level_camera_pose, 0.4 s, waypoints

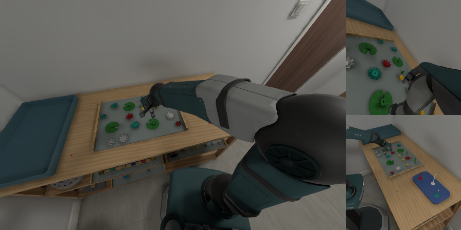R -128 490 388, 0 100 0, -63 0 78, 39, tips 15 10 124, 15 84 126, 6 44 74. Camera 615, 0 80 61, 100 0 0
R468622347500600500437500578039t500500500i500500500m500500500

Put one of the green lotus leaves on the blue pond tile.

R469626347497600498441500581032t500506500i500495499
